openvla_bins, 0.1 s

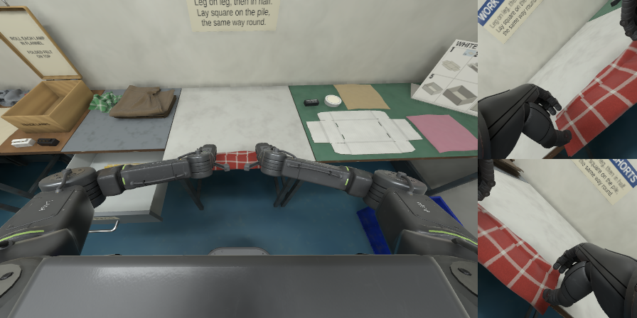R 85 -7 681, -1 39 92, -6 -92 39, 37, tips 13 16 104, 17 64 105, 3 66 105, -10 66 102, -23 68 92. L -107 -1 678, -1 40 92, 2 92 -40, 36, tips 13 -16 104, 17 -64 105, 3 -65 105, -10 -66 102, -23 -67 92. Base. Head 0 56. Camera 1389, 0 -56 -83

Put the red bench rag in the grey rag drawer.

128 134 126 140 127 127 124 128 128 128 128 128 128 128 128 128 128 128 128 128 128 128 127 134 127 140 129 129 123 128 128 128 128 128 128 128 128 128 128 128 128 128 128 128 128 128 128 128 128
